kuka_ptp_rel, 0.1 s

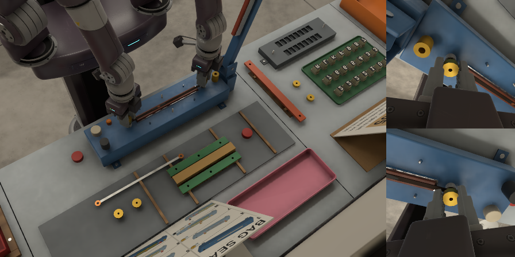R joints -27 11 37 112 0 21 -1, 326 -56 90, 0 0 -100, 47 -88 0, 23. L joints 6 7 39 118 1 18 21, 323 214 90, -1 -1 -100, 46 -89 0, 23. Torso joints 680. Base. Camera 868 -244 973, -40 32 -86, 56 83 5

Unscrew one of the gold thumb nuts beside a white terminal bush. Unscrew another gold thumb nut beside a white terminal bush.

R: PTP_REL {A1 0.12, A2 0.15, A3 -0.15, A4 -0.03, A5 0.14, A6 0.21, A7 -12.86}
R: GRIP(0.0)
L: PTP_REL {A1 0.01, A2 0.02, A3 -0.09, A4 0.13, A5 0.26, A6 -0.15, A7 12.53}
L: GRIP(0.0)
